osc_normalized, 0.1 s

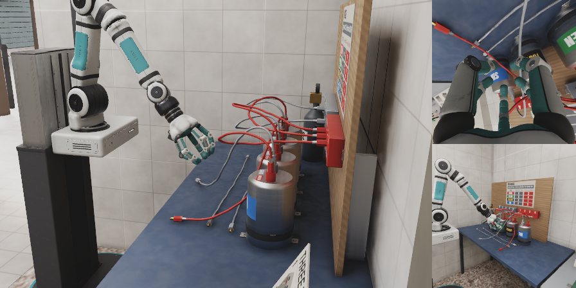R 534 -124 194, 63 -14 -76, 77 2 64, 45, tips 0 -30 147, 30 -9 146, 18 25 146, -18 24 147, -30 -9 147. Base. Camera 868 -1380 635, -21 93 -29, 97 23 0

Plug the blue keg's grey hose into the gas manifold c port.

[-0.030, 0.092, -0.042, 0.057, 0.128, -0.068, 0.43, 0.000, 0.000, 0.000, 0.000, 0.000, 0.000, 0.000, 0.000, 0.000, 0.000, 0.000, 0.000, 0.000, 0.000, 0.000, 0.000, 0.000, 0.000]
